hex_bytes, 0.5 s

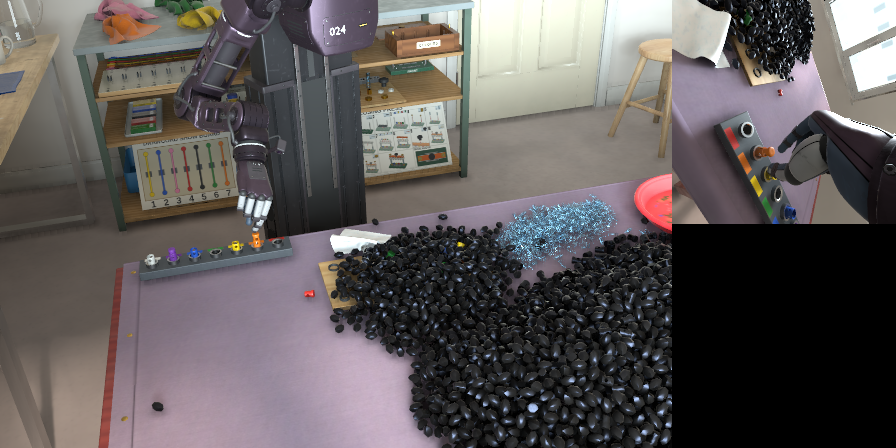R -203 662 1194, -32 94 -14, 44 2 -90, 9, tips 13 24 105, 13 54 105, 5 37 62, -9 34 55, -18 33 50. Base. Camera 733, -3 49 87, 100 7 0

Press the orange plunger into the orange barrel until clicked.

7C77A07F2784BD7681E48800800800800800800800800800800800800800800800800800800
